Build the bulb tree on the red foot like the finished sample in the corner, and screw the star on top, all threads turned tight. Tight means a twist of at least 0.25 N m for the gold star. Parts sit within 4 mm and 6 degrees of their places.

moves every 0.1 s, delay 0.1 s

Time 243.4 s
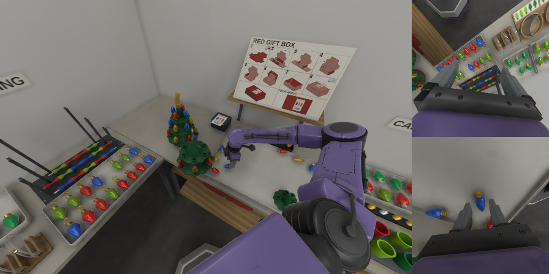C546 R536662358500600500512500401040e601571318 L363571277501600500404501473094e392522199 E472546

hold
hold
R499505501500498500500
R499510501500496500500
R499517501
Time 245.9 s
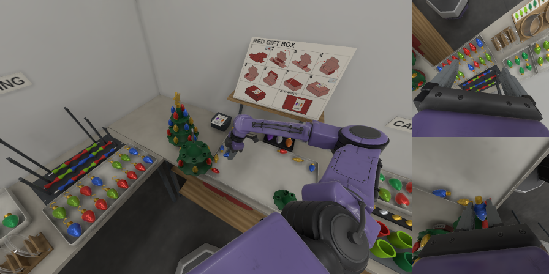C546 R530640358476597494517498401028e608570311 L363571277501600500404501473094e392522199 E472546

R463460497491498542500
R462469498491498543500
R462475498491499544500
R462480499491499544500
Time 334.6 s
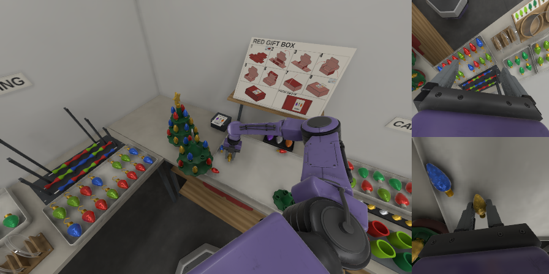C546 R537667371496599488596500471028e591571325 L363571277501600500404501473094e392522199 E472546

R489436494485522507500e508486494
R487446493479528507500e501488498
R485456492476531507500e497491501
R484465492474533507500e495496503
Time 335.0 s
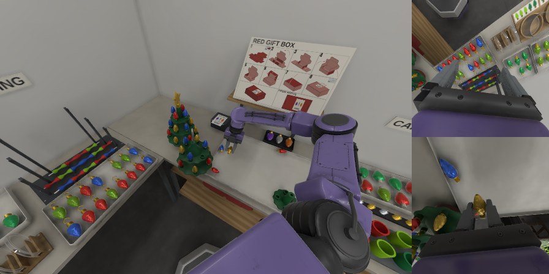C546 R534647370485596476586500449028e594566323 L363571277501600500404501473094e392522199 E472546

R483471492474533506500
R484477492473533504500
R484480492472532503500
R485483492471532501500
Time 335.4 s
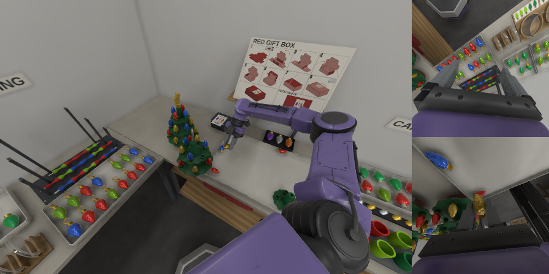C546 R529638367468585459564487424028e592566324 L363571277501600500404500473094e392522199 E472546

R484485493471532500500
R485487493470531499500
R485488493470531499500
R486489493469530498500
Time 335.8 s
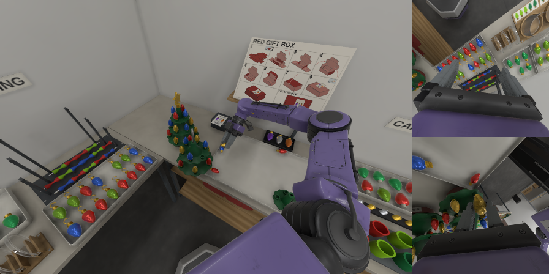C546 R525634365454573449540466415028e591566325 L363571277501600500404501473094e392522199 E472546

R485490493469529498500
R486490494468528497500
R486491494468528496500
R486492494467527496500
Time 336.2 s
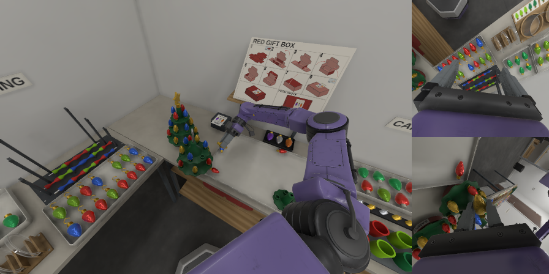C546 R521631363439557445513438422028e591567325 L363571277501600500404501473094e392522199 E472546

R486493494467527495500
R486494494466526495500
R486494494466525495500
R487494494466525495500
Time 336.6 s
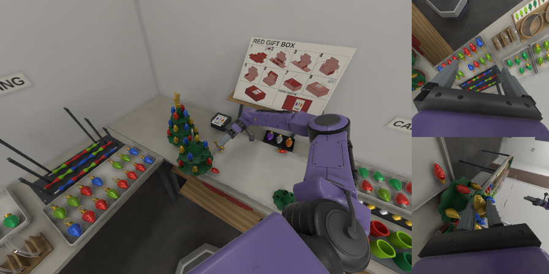C546 R516628361424539448488413452028e593569323 L363571277501600500404501473094e392522199 E472546

R487495494465524495500
R487495494465524496500e516507489
R487496495465524496500
R487496495464523496500
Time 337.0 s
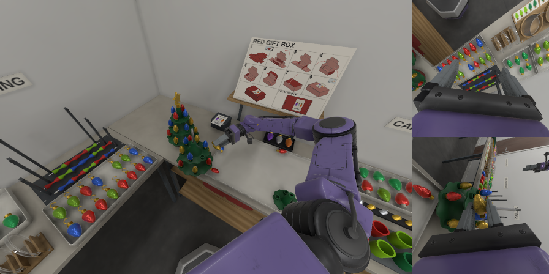C546 R512627359413526458475403492028e598570320 L363571277501600500404501473094e392522199 E472546

R487497495464523496500
R487497495464522497500
R487497495464522497500
R487498495463522497500
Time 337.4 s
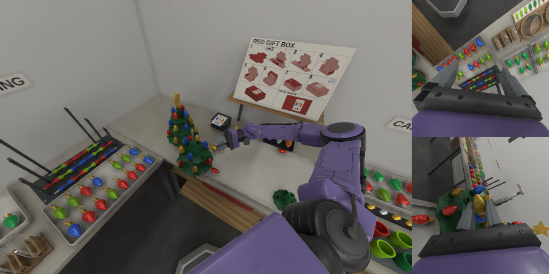C546 R507626358405516472475409534028e602572316 L363571277501600500404501473094e392522199 E472546

R488498495463522498500
R488499495463522498500
R488500495463522499500
R488500495463522499500
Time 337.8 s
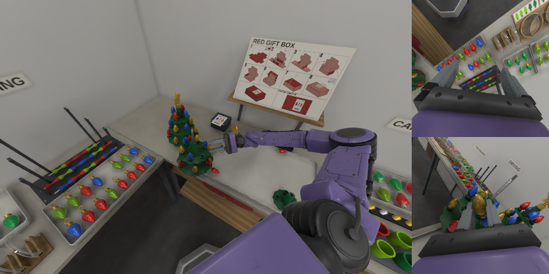C546 R504625356401511487483427567028e606573313 L363571277501600500404501473094e392522199 E472546

R488501495463522500500
R488502495464522501500
R488503494464521502500
R489505495467520502500
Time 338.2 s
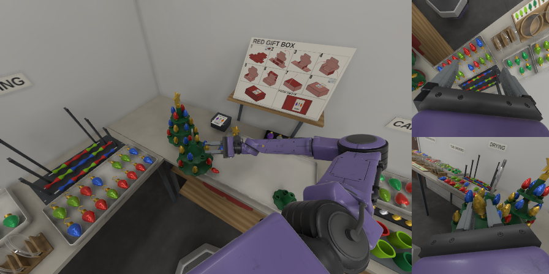C546 R500625355401510509505463593028e611575307 L363571277501600500404501473094e392522199 E472546

R490506495470518502500
R493507496477514501500
R495508497483510501500
R497507498490506501500
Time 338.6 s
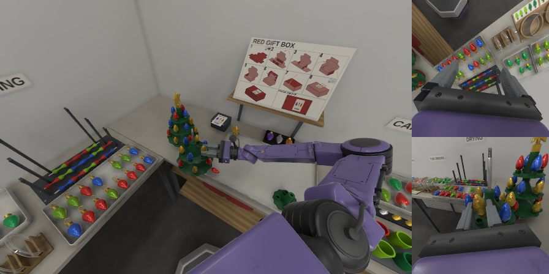C546 R497627354403512523522491597028e612575306 L363571277501600500404501473094e392522199 E472546

R498506499
hold
R500502500499501500500
R500500500
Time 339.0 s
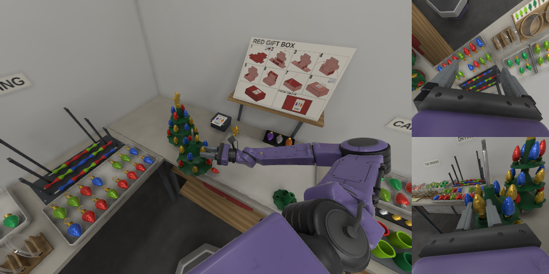C546 R496629353405514527527500596028e611575307 L363571277501600500404500473094e392522199 E472546

hold
hold
hold
R499501499
R498502498499500500500
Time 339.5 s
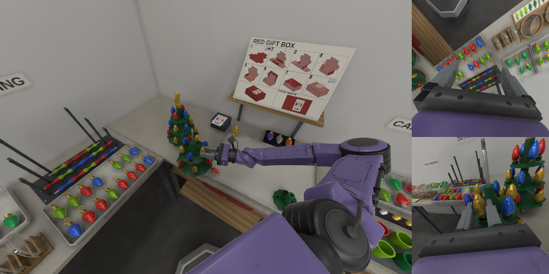C546 R496629353405514527527500596028e611575307 L363571277501600500404501473094e392522199 E472546

R498503497498500500500
R498505498
R499507499
R500508500
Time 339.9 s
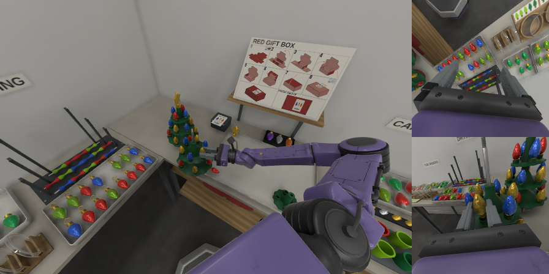C546 R495630353405514527528502596028e610575308 L363571277501600500404501473094e392522199 E472546

R500508500
R500508500
R500508500
R500508500
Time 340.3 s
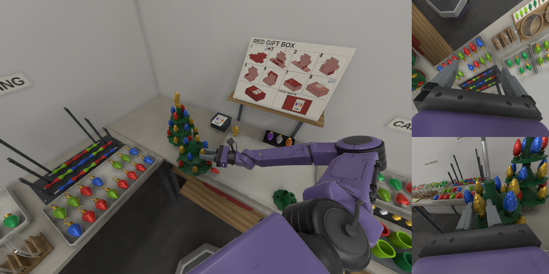C546 R495632353405514527527502596028e609575309 L363571277501600500404501473094e392522199 E472546

R500506500
R500504500
hold
hold
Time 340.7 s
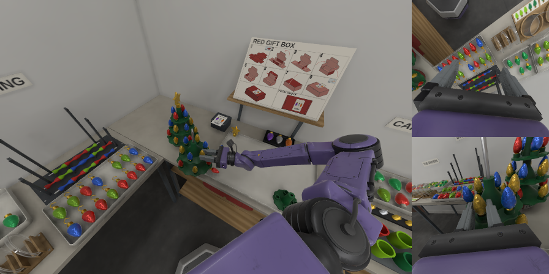C546 R495634353405514527527502596028e609575310 L363571277501600500404501473094e392522199 E472546

hold
hold
hold
hold
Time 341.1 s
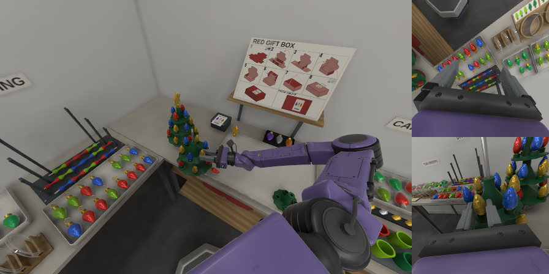C546 R495634353405514527528502596028e608575310 L363571277501600500404501473094e392522199 E472546

hold
hold
hold
hold
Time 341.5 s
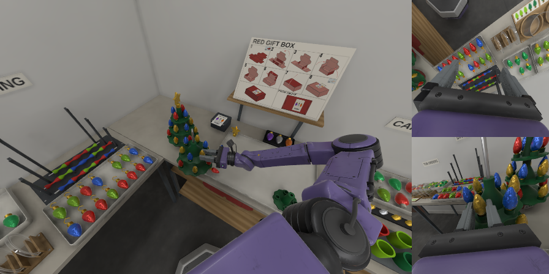C546 R495634353405514527528502596028e608575310 L363571277501600500404501473094e392522199 E472546

hold
hold
hold
hold
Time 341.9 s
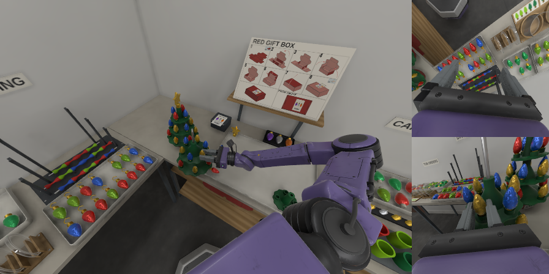C546 R495634353405514527528502596028e608575310 L363571277501600500404501473094e392522199 E472546

hold
hold
hold
hold
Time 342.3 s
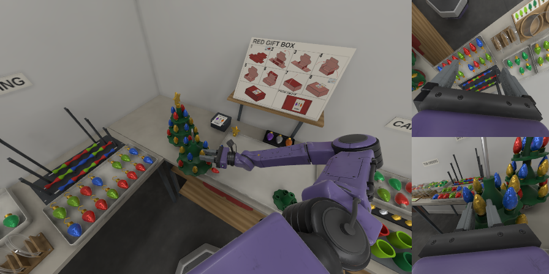C546 R495634353405514527528502596028e608575310 L363571277501600500404501473094e392522199 E472546

hold
hold
hold
hold
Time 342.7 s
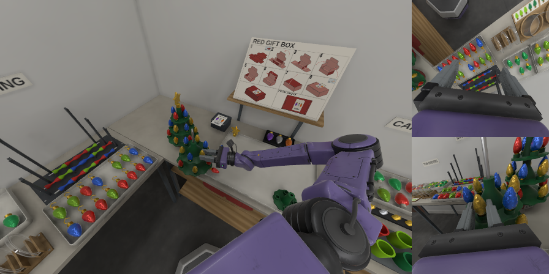C546 R495634353405514527528502596028e608575310 L363571277501600500404501473094e392522199 E472546

R502501502
R504501505
R508501510
R511501515
R511500520
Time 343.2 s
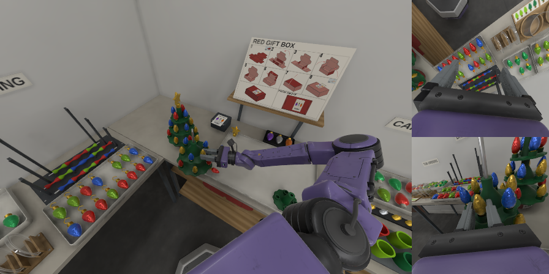C546 R497634355405514527527502596028e609575310 L363571277501600500404501473094e392522199 E472546

R510500522
R507500524
R504500524
R501501525
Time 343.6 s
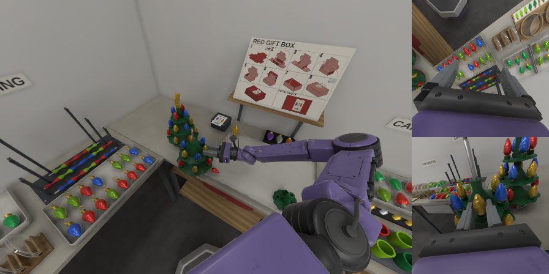C546 R500634362405514527527502596028e607574311 L363571277501600500404501473094e392522199 E472546

R498501525
R495500524
R493500523
R493500519
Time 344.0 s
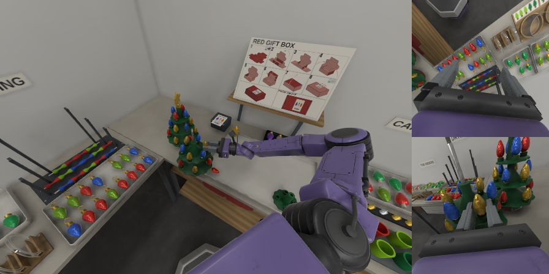C546 R499634369405514527527502596028e603573316 L363571277501600500404500473094e392522199 E472546

R494500514
R496501509
R498501504500500499512
R499501502
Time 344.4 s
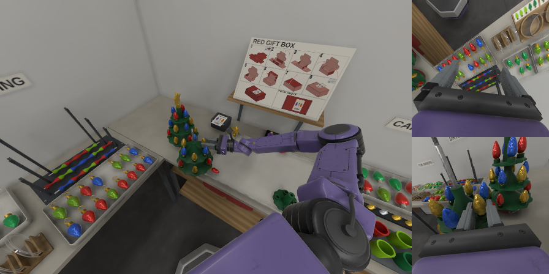C546 R497634373405514527527502596032e601573318 L363571277501600500404501473094e392522199 E472546

hold
R500499500500500500500
R500498500500500500504
R500490499
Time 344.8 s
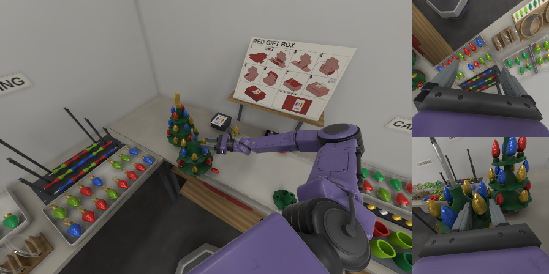C546 R497634373405515527527502596044e600573318 L363571277501600500404501473094e392522199 E472546

R501481498500500499500
R505471495498499495500
R509466492496498491500
R512468490495497487500
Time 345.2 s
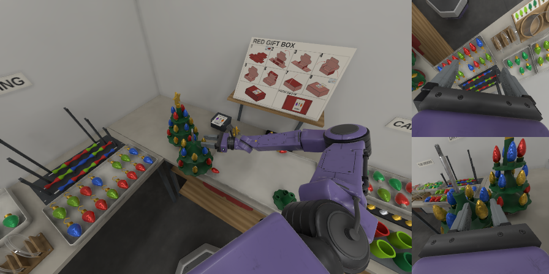C546 R498627371405519525526502596044e605570314 L363571277501600500404501473094e392522199 E472546

R513474489495498486500e522488474
R514481489495498485500
R515486489496499485500
R517489490496499485500
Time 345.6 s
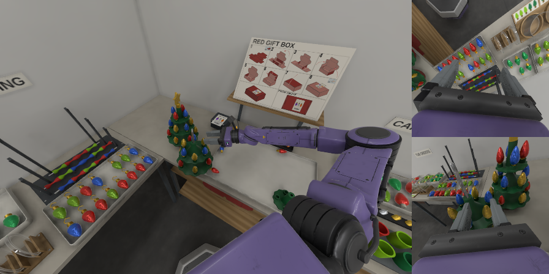C546 R502620368409534521524504597044e610565307 L363571277501600500404501473094e392522199 E472546

R525490488495499481500e483421491
R534490486494500477500e459390489
R543489486495501473500e432371482
R549489486497502471500e413377473
